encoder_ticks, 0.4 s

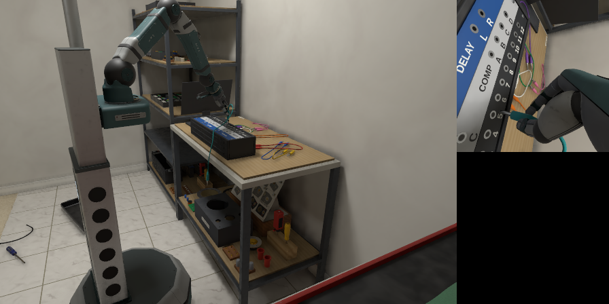R joints -16 40 111 -15 -48, 628 148 968, 38 -36 -85, 61 79 -7, 2, tips 19 34 124, 16 58 124, 7 45 62. Torso joints 735. Base. Camera -190 -1230 1339, 48 80 -35, 86 -51 0
1866,2503,3315,1877,1500,2,19,34,124,16,58,124,7,45,62,735,0,0,2048

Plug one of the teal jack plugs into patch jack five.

1866,2503,3315,1877,1500,0,16,42,122,17,50,121,7,45,62,735,0,0,2048
